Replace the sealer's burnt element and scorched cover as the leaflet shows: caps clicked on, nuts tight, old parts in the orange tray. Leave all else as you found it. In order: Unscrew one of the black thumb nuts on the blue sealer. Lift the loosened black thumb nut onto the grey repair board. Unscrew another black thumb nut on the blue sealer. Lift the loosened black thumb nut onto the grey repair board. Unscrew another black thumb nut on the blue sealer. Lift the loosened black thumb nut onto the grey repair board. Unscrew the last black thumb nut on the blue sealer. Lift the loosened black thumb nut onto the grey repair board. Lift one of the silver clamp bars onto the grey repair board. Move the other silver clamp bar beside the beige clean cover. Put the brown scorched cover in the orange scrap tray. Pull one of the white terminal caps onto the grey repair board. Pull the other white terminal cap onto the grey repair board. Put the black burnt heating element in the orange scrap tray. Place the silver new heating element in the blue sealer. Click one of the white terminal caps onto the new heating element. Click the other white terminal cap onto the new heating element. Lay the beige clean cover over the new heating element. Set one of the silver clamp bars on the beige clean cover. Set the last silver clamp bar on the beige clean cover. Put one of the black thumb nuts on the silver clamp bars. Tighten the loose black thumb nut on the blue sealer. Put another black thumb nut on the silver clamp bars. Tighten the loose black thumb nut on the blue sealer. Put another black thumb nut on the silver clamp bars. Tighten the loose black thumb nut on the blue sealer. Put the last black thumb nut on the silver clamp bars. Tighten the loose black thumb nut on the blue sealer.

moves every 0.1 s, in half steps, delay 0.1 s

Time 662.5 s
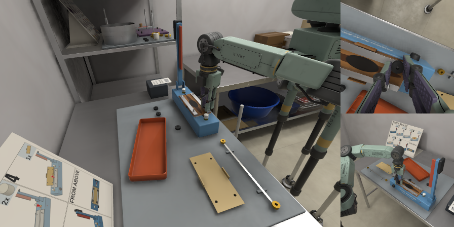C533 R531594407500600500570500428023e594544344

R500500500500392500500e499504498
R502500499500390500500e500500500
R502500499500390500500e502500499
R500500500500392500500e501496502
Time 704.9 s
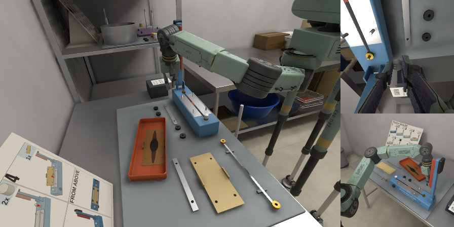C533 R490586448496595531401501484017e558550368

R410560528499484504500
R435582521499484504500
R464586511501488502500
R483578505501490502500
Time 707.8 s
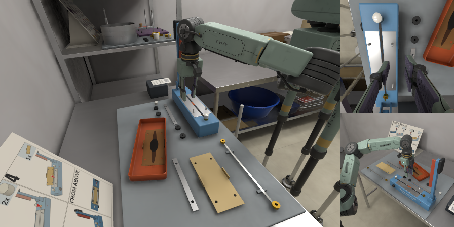C533 R514581407497600507404499471031e586540349

R558516433493500496500
R544520450493500496500
R525526472
R511528488
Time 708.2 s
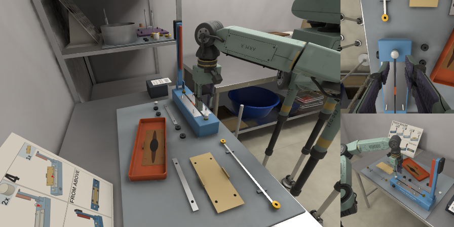C533 R527584393499600502404499471031e601542342

R504518499
hold
hold
hold
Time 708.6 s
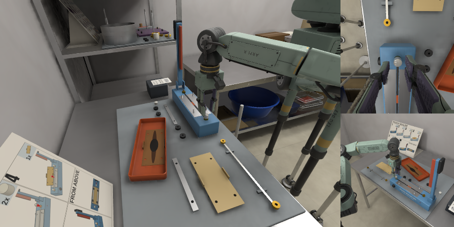C533 R529588391500600501404500471031e602543341

R498512501498500501500e495510497
R498524501
R498528501
R498524499
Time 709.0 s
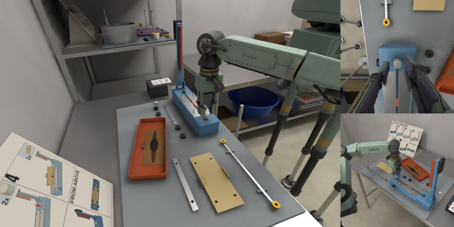C533 R528591391500600500404500471031e602545341

R499514498
R500506500
hold
R500500500500500500469
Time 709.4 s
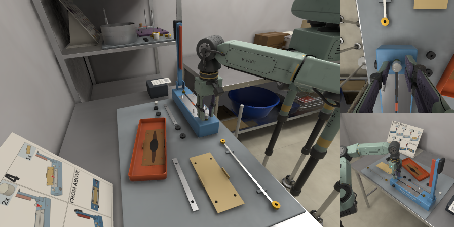C533 R528594391500600500404500471031e602546340

hold
hold
hold
R498500501
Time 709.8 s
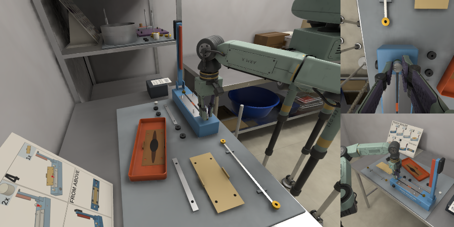C533 R528594391500600500404500471018e602546340

hold
hold
hold
hold
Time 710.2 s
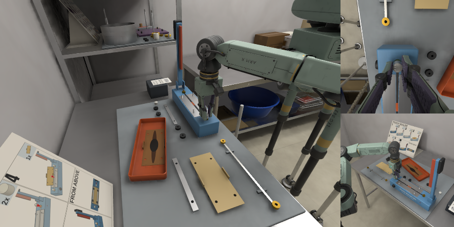C533 R528594391500600500404500471017e602546340

hold
R498498499
R498494501
R498492501
R498488501
R498486501
R498492499
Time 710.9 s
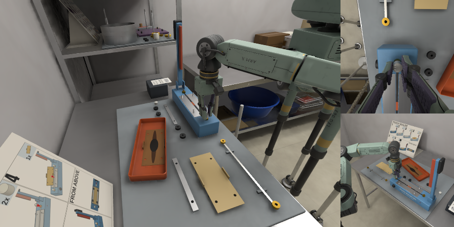C533 R528593391500600500404500471017e602546341

R498494499
R500492500
R498490501
R500490500
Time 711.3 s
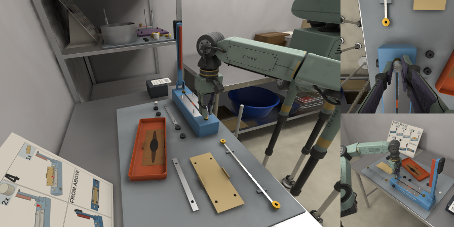C533 R528591391500600500404500471017e602545341

hold
R500498500
hold
hold
R491492490
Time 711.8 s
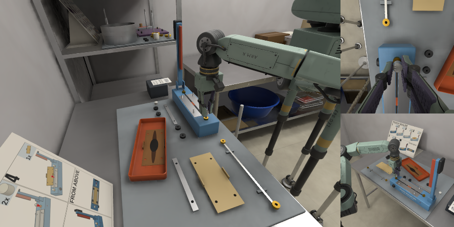C533 R528590391500600500404500471017e602544341

R479486479
R461488459
R443496441
R432512430
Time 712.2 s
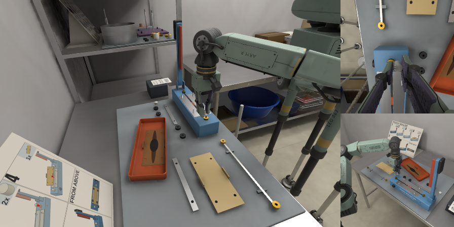C533 R524588387500600500404500471017e600544342

R433532434
R447560447
R465580464
R482584480e491546490
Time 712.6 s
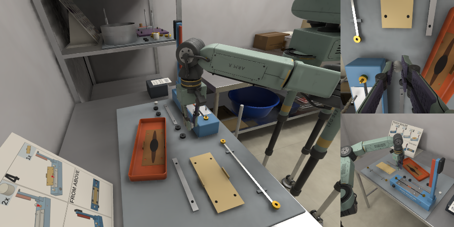C533 R510596373501600500404501471017e593551342

R494574493e499546488
R499556498e504532491
R500540500
R500520500
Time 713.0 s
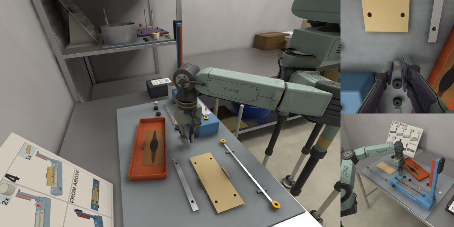C533 R508610371500600500404500471017e593557340

R500506500500500500514
hold
R500500500
hold
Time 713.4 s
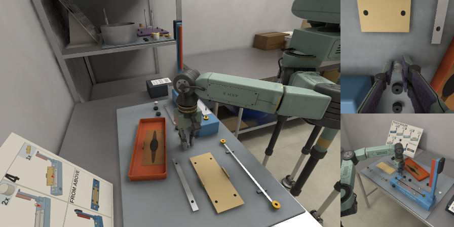C533 R508612371500600500404500471021e593558340

hold
hold
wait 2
R501480502500508500500
R501458502500520500497
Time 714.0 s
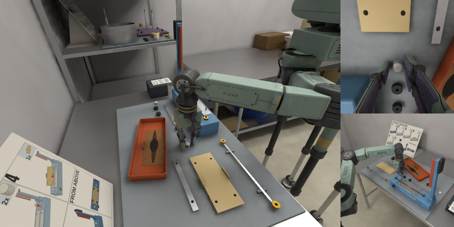C533 R508612371500600500404500471031e593558340

R503434503500546500500
R509424508500570500500
R518426518500586500500
R527436528500592500500e512462507
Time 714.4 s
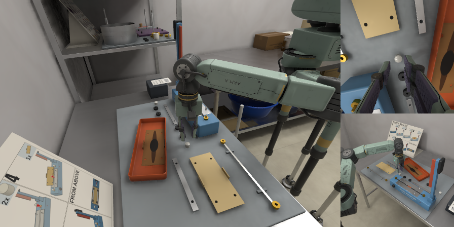C533 R509600372500600500400500503028e593553341

R539450541500596500500e520466503
R552466551499596498500
R559486558499590498500
R559498558502580499500e524488497
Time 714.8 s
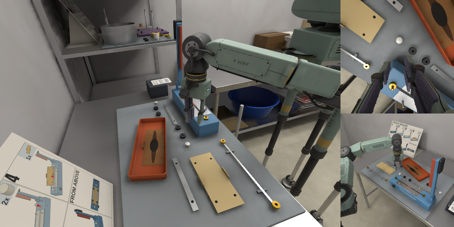C533 R517589380499600500425500566028e596548341

R549506548502564499500e522488498
R535508536499550498500e508500498
R518516520501530498500
R506520507501514498500
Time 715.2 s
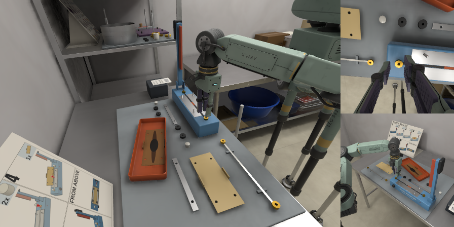C533 R527589390499600499465500594028e600547340

R502514501
hold
hold
hold
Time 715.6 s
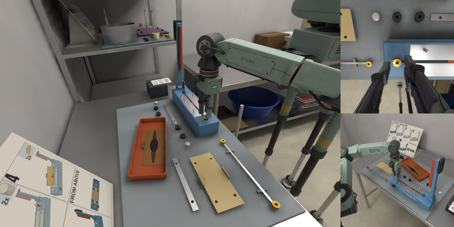C533 R528592391500600500471500596028e600549340

R499516498
R499530498
R500524500
hold
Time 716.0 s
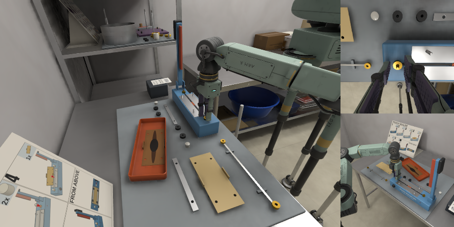C533 R528596391500600500471500596028e600550339

hold
R499500498501500502472
hold
hold
